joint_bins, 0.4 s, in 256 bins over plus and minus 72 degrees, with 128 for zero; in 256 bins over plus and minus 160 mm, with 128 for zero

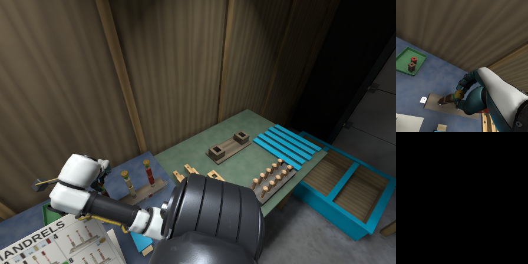R joints 10 17 115 -13 -101 49, 426 -376 1005, 1 1 -100, 60 -80 0, 16, tips 15 30 124, 24 61 125, 5 60 125, -10 43 56, -22 42 51. Torso joints 446. Base. Head -79 40. Camera 8 -87 1559, 15 -75 -64, -98 -20 0

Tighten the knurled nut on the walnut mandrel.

140 118 110 104 113 158 3 128 128 128 128 128 128 128 128 128 128 128 128 128 128 128 128 128 128 128 128 128
